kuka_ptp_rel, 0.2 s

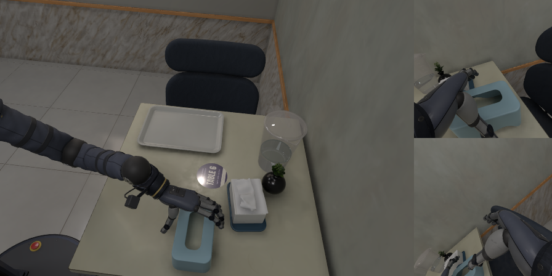R joints 15 17 -7 139 14 -71 92, 532 -148 276, 61 75 -26, 77 -63 0, 96, tips 15 -12 123, 21 106 124, 4 106 125, -13 107 122, -28 104 102. L joints 29 17 -24 97 18 -60 39, 655 112 78, 29 -39 -87, -96 -10 -27, 96, tips 14 33 111, 21 -126 110, 4 -126 112, -13 -127 109, -30 -122 87. Torso joints 610. Camera 695 -184 764, -4 68 -73, 99 11 4

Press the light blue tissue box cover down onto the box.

R: PTP_REL {A1 0.02, A2 -0.03, A3 -0.05, A4 -0.01, A5 -0.05, A6 -0.02, A7 0.00}
L: PTP_REL {A1 -1.34, A2 -0.85, A3 -0.61, A4 -1.68, A5 -1.44, A6 2.65, A7 0.09}
L: SET_thumb({thumb_x 1.7, thumb_y -0.1, thumb_z -1.0})
